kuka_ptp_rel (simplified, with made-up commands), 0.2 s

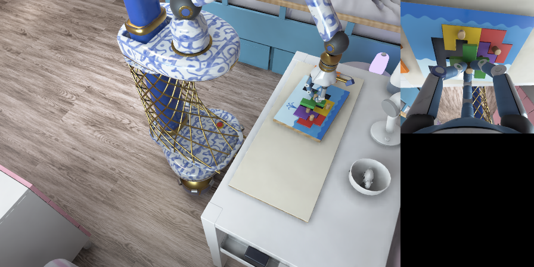R joints -35 58 -30 91 38 44 104, 540 126 778, -5 -1 -100, -44 -90 3, 8, tips 0 -9 146, 13 8 146, -11 7 146. Torso joints 541. Base. Camera 720 -752 1729, -39 43 -81, 82 57 -10

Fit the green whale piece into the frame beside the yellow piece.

PTP_REL {A1 -1.10, A2 1.78, A3 0.43, A4 -0.85, A5 1.07, A6 -0.84, A7 3.01}
GRIP(0.0)
